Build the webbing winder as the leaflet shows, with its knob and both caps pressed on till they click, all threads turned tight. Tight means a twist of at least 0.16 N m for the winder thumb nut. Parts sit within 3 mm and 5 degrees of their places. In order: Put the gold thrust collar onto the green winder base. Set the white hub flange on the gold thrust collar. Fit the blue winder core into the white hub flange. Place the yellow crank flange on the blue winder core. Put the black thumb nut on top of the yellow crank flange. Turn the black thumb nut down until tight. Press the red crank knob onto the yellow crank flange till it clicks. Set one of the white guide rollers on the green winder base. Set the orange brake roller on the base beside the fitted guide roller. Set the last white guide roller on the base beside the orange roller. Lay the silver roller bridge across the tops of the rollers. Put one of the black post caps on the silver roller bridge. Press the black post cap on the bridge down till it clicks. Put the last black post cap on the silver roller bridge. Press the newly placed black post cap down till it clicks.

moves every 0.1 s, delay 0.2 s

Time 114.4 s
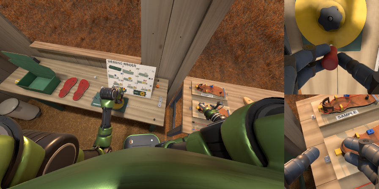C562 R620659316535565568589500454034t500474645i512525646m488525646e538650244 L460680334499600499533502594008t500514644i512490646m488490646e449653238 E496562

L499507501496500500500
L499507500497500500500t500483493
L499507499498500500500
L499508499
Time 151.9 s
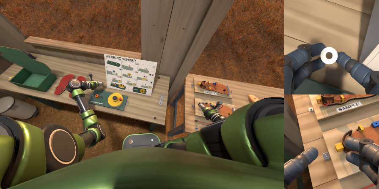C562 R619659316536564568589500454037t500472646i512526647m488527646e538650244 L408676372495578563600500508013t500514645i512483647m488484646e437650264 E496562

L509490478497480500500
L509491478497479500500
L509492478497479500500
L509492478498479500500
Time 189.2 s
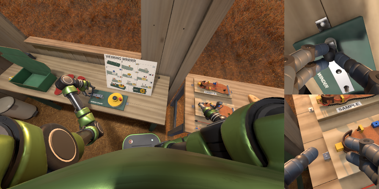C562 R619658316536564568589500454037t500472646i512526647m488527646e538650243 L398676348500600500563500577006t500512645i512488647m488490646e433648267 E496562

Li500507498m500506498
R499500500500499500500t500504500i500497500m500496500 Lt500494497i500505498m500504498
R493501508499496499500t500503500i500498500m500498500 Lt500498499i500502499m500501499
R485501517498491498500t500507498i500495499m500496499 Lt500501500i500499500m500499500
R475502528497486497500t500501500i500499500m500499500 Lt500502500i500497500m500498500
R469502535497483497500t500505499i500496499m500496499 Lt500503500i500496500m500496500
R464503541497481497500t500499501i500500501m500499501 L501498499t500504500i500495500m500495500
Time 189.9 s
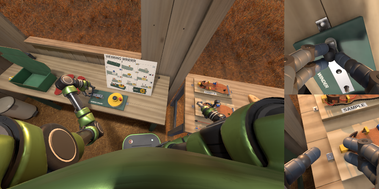C562 R616659320532565569591498459030t500477645i512523646m488524646e539650243 L398676348500600500563500577008t500513645i512487647m488489646e433648267 E496562

R462503543497479496500 L501496499t500507500i500494500m500492500
R460504544497478496500 L501489499i500496500
R460504544497478495500 L500481497501500501500
R460504544498479495500t500499500 L497476490503501503500
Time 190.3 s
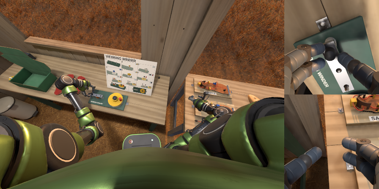C562 R603660334519566572598492481029t500477645i512523647m488523647e545651240 L398675348500600500563500577019t500518645i512482647m488483646e433648267 E496562

R461504545498479495500 L494477480506503507500
R461505544498478495500 L491480469509504510500
R461505544499478495500 L490484463512505513500
R461505544499478495500 L488487458513505514500
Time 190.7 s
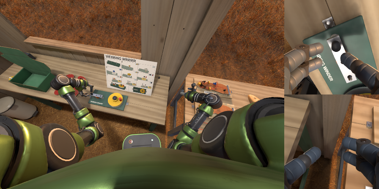C562 R589662350505568573599485507030t500476646i512523647m488523647e555653244 L397668344495600504565500576024t500521645i512480647m488480646e433649266 E496562

R461505544500479495500 L487489457514506515500
R461506545500479495500 L487491456515506515500
R461507544500479495500 L487492456515506515500
R461507544500479494500 L487493455515506515500
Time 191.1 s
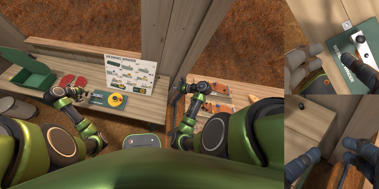C562 R574664365491569572593479532030t500476646i512523647m488523647e562653256 L392663330479596521570500572024t500521645i512480647m488480646e441652253 E496562

R461508544501479494500 L486493456515506514500
R461509544501480494500 L486494456516506514500
R462511544502480495500 L486495457516506514500
R464512541502481496500 L487496459515505513500
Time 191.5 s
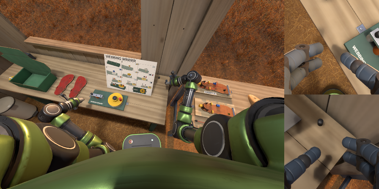C562 R560667381478570568580473553030t500476646i512523647m488523647e566651271 L387661315465585540575499566024t500521645i512480647m488480646e454653239 E496562

R467514537502483496500 L488497463514505512500
R474516529502487497500 L491498469511504509500
R481517520501490497500 L493498476509503507500
R490513510 L495498485
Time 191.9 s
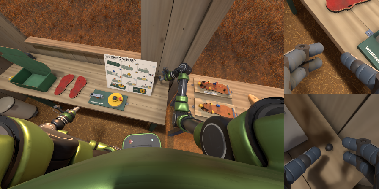C562 R547672395467570564565468569030t500476646i512523647m488523647e565646286 L383659302457570557579500561024t500521645i512480647m488480646e468651236 E496562

hold
R499501500 L499500497501500501500
hold
hold
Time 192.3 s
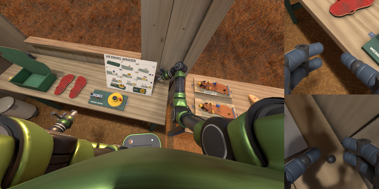C562 R544676399464570562560466573030t500476646i512523647m488523647e565644292 L381658297455564562580500559024t500521645i512480647m488480646e473650238 E496562

hold
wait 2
R501505501 L500499499
R503511502501500500500
R504518504
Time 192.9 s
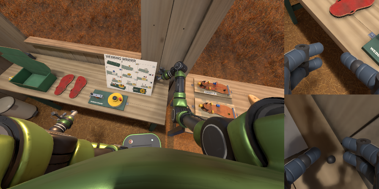C562 R544676399465570562560466573030t500476646i512523647m488523647e565643292 L381658297454564562580500560024t500521645i512480647m488480646e473650238 E496562

R504521504
R504522504
R503521503
R503518502
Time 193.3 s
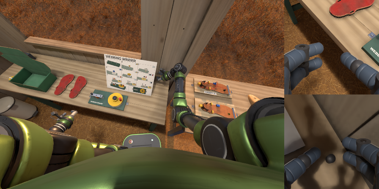C562 R545681400464570562560466573030t500476646i512523647m488523647e565643293 L381658297454564562580500560024t500521645i512480647m488480646e473650238 E496562

R502513500
R501507499
R500503499
R500503499500500500500i500500499
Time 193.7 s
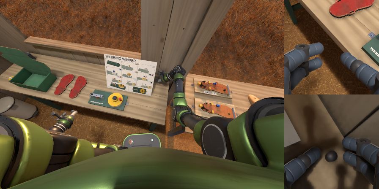C562 R546688401464570562560466573030t500476645i512523647m488523647e565643294 L381658297454564562580500560024t500521645i512480647m488480646e473650238 E496562

hold
R501502499t500498501
Rt500503501i500496500m500495500
Rm500494500
Rt500504500i500496500
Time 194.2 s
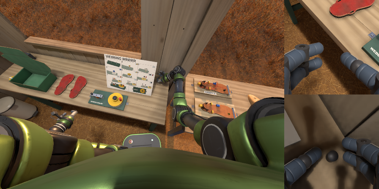C562 R545688402464569562560466573028t500477645i512523646m488523647e566643294 L381658298454564562580500560024t500521645i512480647m488480646e473650239 E496562

Rt500505500i500495500m500494500
Rt500505500i500495500m500494500
Rm500494499
Rt500504500i500495500m500494499
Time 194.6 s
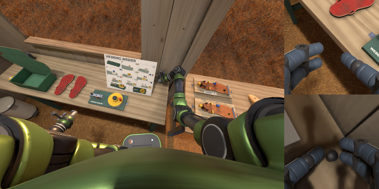C562 R546688402464569562560466573019t500482645i512519646m488517647e566643294 L381658298454564562580500560024t500521645i512480647m488480646e473650239 E496562

Rt500499500i500495500m500499499
Rt500499500i500495500m500499500
Ri500495500
Ri500495500
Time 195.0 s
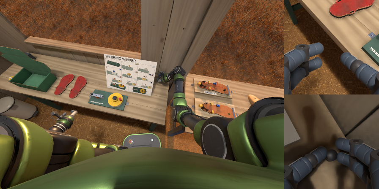C562 R546689401464570562560466573011t500485646i512513647m488513647e565643294 L381658297454564562580500560024t500521645i512480647m488480646e473650238 E496562

Ri500495500
Ri500495500
Rt500503499i500499499m500496498
Rt500505498i500498498m500494498
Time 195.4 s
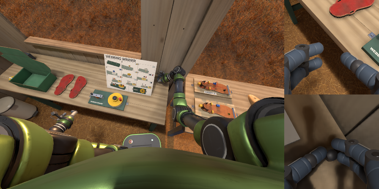C562 R546689401464570562560466573009t500485645i512508647m488514647e565643294 L381658297454564562580500560024t500521645i512480647m488480646e473650238 E496562

hold
Rt500504499
Rt500502500i500501501m500496499
hold
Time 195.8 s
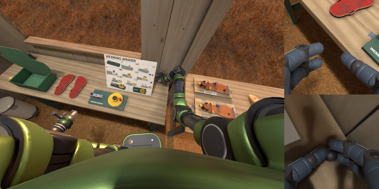C562 R546689401464570562560466573006t500486645i512505645m488513647e565643293 L381658297454564562580500560024t500521645i512480647m488480646e473650238 E496562

hold
hold
hold
R499499500
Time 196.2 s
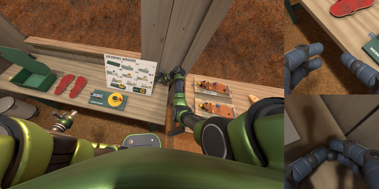C562 R546689401464570562560466573006t500486645i512506646m488513647e565643293 L381658297454564562580500560024t500521645i512480647m488480646e473650238 E496562

hold
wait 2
R500490499
R499481496
R497474487501499501500
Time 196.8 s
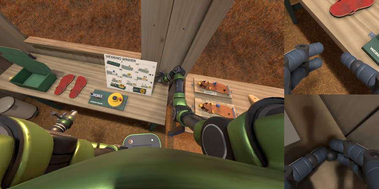C562 R545689401464570562560466573007t500486645i512506646m488513647e565643294 L381658297454564562580500560024t500521645i512480647m488480646e473650238 E496562

R493473475502499503500
R488475462503498504500
R484478451504498505500
R484480443505498505500
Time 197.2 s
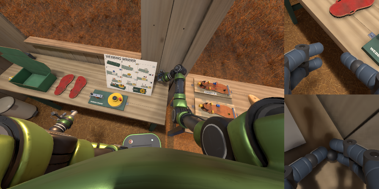C562 R544682398463569563560466573007t500486645i512506646m488513647e565644290 L381658297454564562580500560024t500521645i512480647m488480646e473650238 E496562

R486482439505498506500t500504498i500499499m500495498
R489483437505497506500
R490485437504497506500t500505498i500498499m500494498
R485486438504496505500
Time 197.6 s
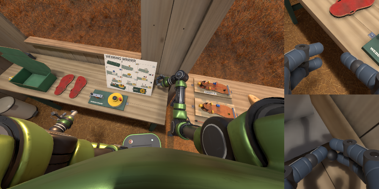C562 R540674380458563565560465572006t500486645i512506646m488513647e563651272 L381658297454564562580500560024t500521645i512480647m488480646e473650238 E496562

R478488440504497505500
R468489445504497505500m500493498
R460490450503497505500
R453491456502497504500
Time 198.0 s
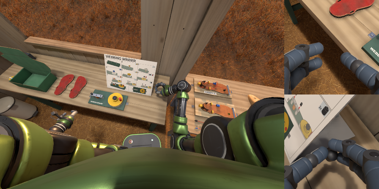C562 R535669359452557567560466573005t500487645i512504645m488514647e560653252 L381658298454564562580500560024t500521645i512480647m488480646e473650239 E496562

R449493460502497503500t500502499i500501500m500495498
R446494465502497502500m500494498
R444494468t500503499
R441494472t500504499i500499500
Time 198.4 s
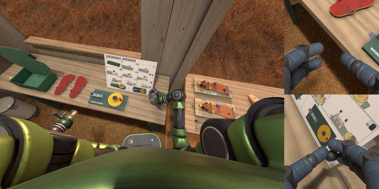C562 R520666343448553567559466573005t500487645i512504645m488513647e560652235 L381658298454564562580500560024t500521645i512480647m488480646e473650239 E496562

R439495476500498501500i500499500
R438496481499498500500
R436496486m500493498
R435497491498500498500
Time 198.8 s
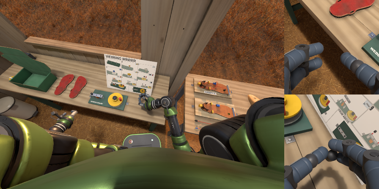C562 R500664333446552566558466574005t500487645i512504645m488513647e568650230 L381658298454564562580500560024t500521645i512480647m488480646e473650239 E496562

R434497496498500498500
R434497500497500497500
R433498504497500497500
R434499507496500496500
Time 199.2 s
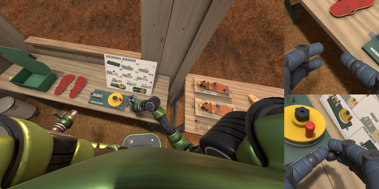C562 R478663328447554565557466575004t500487645i512504645m488513647e569652240 L381658298454564562580500560024t500521645i512480647m488480646e473650239 E496562

R435500510496501496500
R436501513496501495500
R437503516496501495500
R438504518496501494500
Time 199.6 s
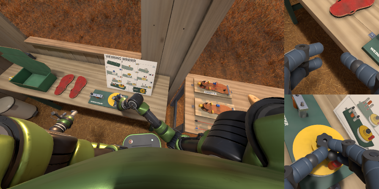C562 R455663330450559563556466576004t500487645i512504645m488513647e555653256 L381658298454564562580500560024t500521645i512480647m488480646e473650239 E496562

R440506520495501494500
R444507520496501495500
R450510519496501495500
R462513515497501496500
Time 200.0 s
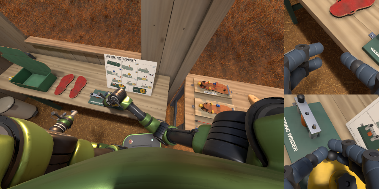C562 R433665336455565561555466576004t500487645i512504645m488513647e535648268 L381658298454564562580500560024t500521645i512480647m488480646e473650239 E496562

R474514511498501497500
R487511506
hold
Rt500502500i500501501m500494498
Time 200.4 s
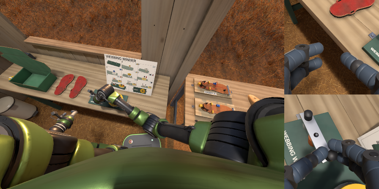C562 R418670342460570559554466577004t500487645i512504645m488513647e521641276 L381659298454564562580500560024t500521645i512480647m488480646e474650238 E496562

Rt500501500i500502501m500495498
hold
hold
Rt500503499
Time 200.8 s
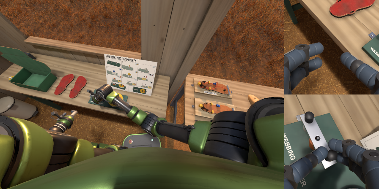C562 R416671342461571559554466577006t500486645i512504646m488513647e520640277 L381658298454564562580500560024t500521645i512480647m488480646e473650239 E496562

hold
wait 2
R502502499
R503505500
R503507500
